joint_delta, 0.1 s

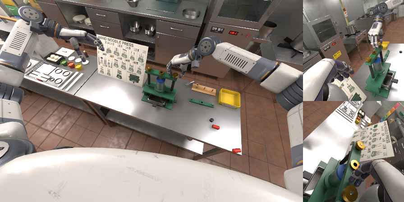R joints 78 31 -85 82 95 -53 -25, 603 -47 1032, 0 0 -100, 34 94 0, 44, tips 14 17 124, 24 76 125, 7 76 125, -10 40 66, -21 39 60. L joints 55 58 -33 67 116 -88 -44, 567 375 1143, -14 -42 -90, -59 76 -26, 90, tips 15 6 124, 20 -99 125, 4 -99 125, -12 -99 121, -28 -99 105. Torso joints 807. Base. Head 9 58. Camera 118 11 1504, 52 8 -85, 16 -99 0

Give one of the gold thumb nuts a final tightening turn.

R501502500504499500503498t501503501i499498500m499497500r500500500l500500500 L500500500500500500500501t500500500i500499500m500501500l500501500 B500500500 E500500
